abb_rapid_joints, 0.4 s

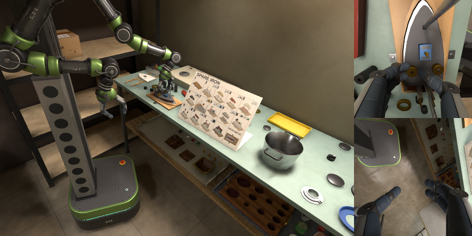R joints -3 -48 130 0 -104 1, 162 -217 164, 31 1 -95, 95 4 31, 49, tips 0 -34 146, 12 32 147, -12 32 147. L joints -7 24 46 16 -107 23, 506 140 56, 0 0 -100, -96 -29 0, 14, tips 0 17 144, 12 -14 146, -12 -15 146. Torso joints 839. Base. Camera 152 -1129 775, 27 76 -59, 95 -31 4
T_ROB_R: MoveAbsJ [-3.0,-48.3,130.3,0.2,-104.1,0.8], vmax, fine, tool0;
T_ROB_R: g_MoveTo 49.3;
T_ROB_R: Set_thumb [0.0,-33.9,145.8];
T_ROB_R: Set_index [11.5,32.4,146.7];
T_ROB_R: Set_middle [-11.5,32.4,146.7];
T_ROB_L: MoveAbsJ [-7.0,24.1,45.7,15.7,-106.5,23.4], vmax, fine, tool0;
T_ROB_L: g_MoveTo 13.9;
T_ROB_L: Set_thumb [0.0,16.5,144.1];
T_ROB_L: Set_index [11.5,-14.0,145.8];
T_ROB_L: Set_middle [-11.5,-14.8,146.2];
Set_torso [838.6];
Set_base [0.0,0.0,0.0];

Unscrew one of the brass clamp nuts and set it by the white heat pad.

T_ROB_R: MoveAbsJ [-2.8,-48.2,130.3,0.1,-104.2,0.6], vmax, fine, tool0;
T_ROB_R: g_MoveTo 49.5;
T_ROB_R: Set_thumb [0.0,-34.2,145.9];
T_ROB_R: Set_index [11.5,32.8,146.7];
T_ROB_R: Set_middle [-11.5,32.8,146.7];
T_ROB_L: MoveAbsJ [-2.3,15.5,58.7,36.5,-91.5,63.3], vmax, fine, tool0;
T_ROB_L: g_MoveTo 0.0;
T_ROB_L: Set_thumb [0.0,13.3,143.6];
T_ROB_L: Set_index [11.5,-11.5,145.3];
T_ROB_L: Set_middle [-11.5,-10.8,145.7];
